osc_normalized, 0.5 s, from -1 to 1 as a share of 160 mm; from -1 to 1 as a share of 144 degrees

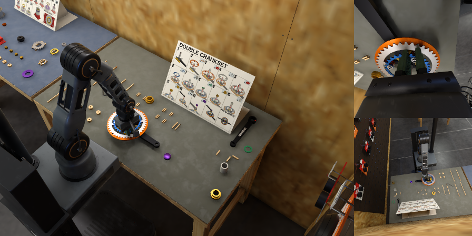R 332 -25 72, 0 0 -100, -96 27 0, 14. Base. Camera -278 -723 1273, 51 36 -78, 58 -82 0

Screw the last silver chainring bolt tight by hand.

[0.001, -0.001, 0.004, 0.000, 0.001, 0.003, 0.99, 0.000, 0.000, 0.000]
